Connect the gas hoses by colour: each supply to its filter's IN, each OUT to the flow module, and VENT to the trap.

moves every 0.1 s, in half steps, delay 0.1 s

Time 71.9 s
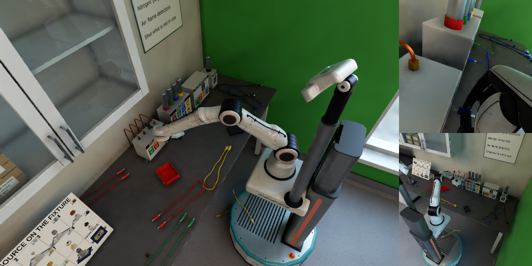C547 R429789506474595519558500581000t523553654i526580657m509564588r486562579l468560572e522684449

Rt505521488i504479487m500500499r500500499l501500500
Rm500499501
Rt504517491i503483490
Rt504516492i503484491
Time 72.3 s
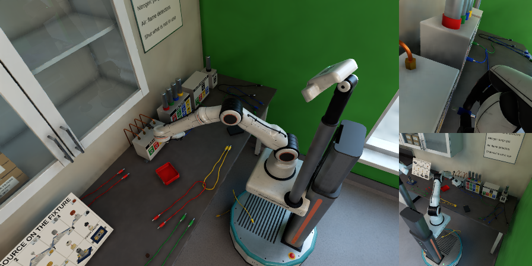C547 R430789505474595519558500581000t523553655i526580657m509564587r486562578l468560571e523683449

Rm500500501r500500501
hold
hold
R502496501
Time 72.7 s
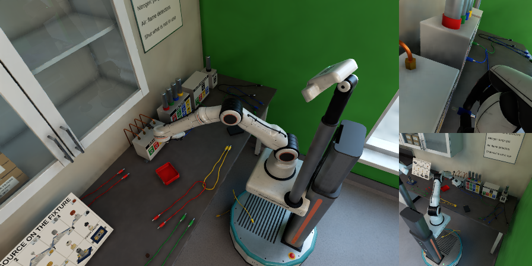C547 R430789505474595519558500581000t523553655i526581657m509564588r486562579l468560571e523683449

R499494502
R495494502
R494496503
R493498505
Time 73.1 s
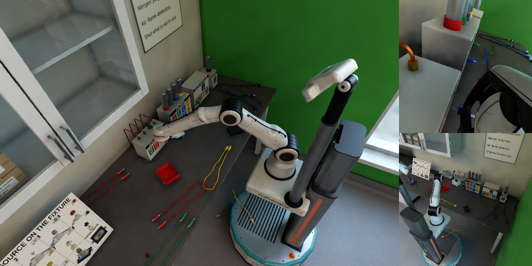C547 R429788506474595519558500581000t523553655i526581657m509564588r486562579l468560571e522684449

R494498506
R494496506
R494496506
R493498505501500503500t504517491i504483490
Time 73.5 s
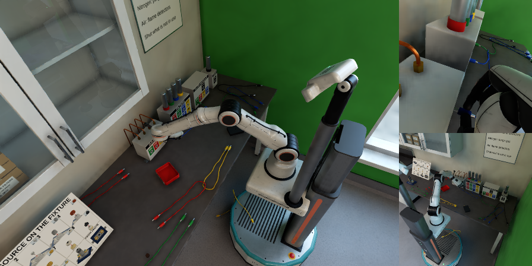C547 R427788507475595518558500581000t522553655i526581657m509564588r486562579l468560571e521686450

R492498507t505521489i505479487
R491498508t506524486i505476484
Rt506527484i502473481
R498498503t508530481i507471479
